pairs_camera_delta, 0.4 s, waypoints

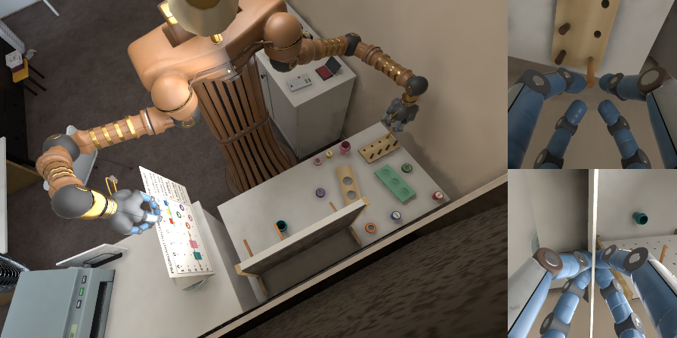R -334 160 868, 35 29 89, 89 18 -41, 3, tips 0 -11 178, 12 0 178, 0 12 179, -11 0 178. L 725 -232 1330, 17 40 90, -98 1 18, 29, tips 0 25 179, 24 -1 179, 0 -24 179, -24 0 179. Base. Camera 2141, -17 -40 -90

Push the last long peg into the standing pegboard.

R: position x=+0 y=+0 z=-1 grip=-3 thumb thumb_x=+0 thumb_y=+19 thumb_z=-12 index index_x=-18 index_y=-11 index_z=-12 middle middle_x=-10 middle_y=-18 middle_z=-12 ring ring_x=+20 ring_y=+6 ring_z=-13 | L: position x=+8 y=+14 z=+26 grip=-1 index index_x=+0 index_y=+0 index_z=+0 middle middle_x=+0 middle_y=-1 middle_z=+0 ring ring_x=+1 ring_y=+0 ring_z=+0 | base forward=+0 left=+0 turn_left=+0.0
